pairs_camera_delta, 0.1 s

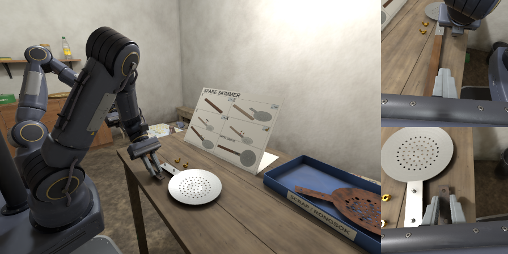R -125 160 641, 48 85 -20, -72 26 -64, 19. L -280 28 800, 60 72 -34, -69 27 -67, 0. Base. Camera 400, -3 -94 -35

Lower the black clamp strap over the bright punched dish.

R: position x=-7 y=-24 z=+2 rotation rx=+0.1 ry=+0.0 rz=-0.1 grip=-9 | L: position x=+0 y=+0 z=+0 | base forward=+0 left=+0 turn_left=+0.0
